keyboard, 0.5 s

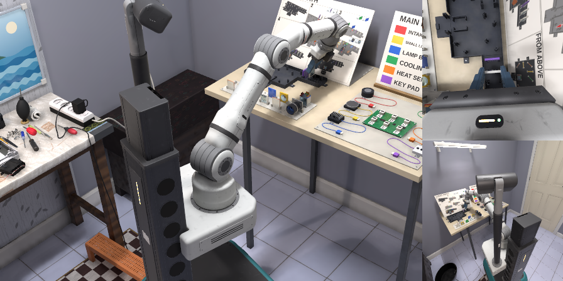R 329 1107 2048, -32 90 29, 68 0 73, 35. Base. Camera 1968, -4 57 82, 100 7 0

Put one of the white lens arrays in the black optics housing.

> d1 f10 w1 x6
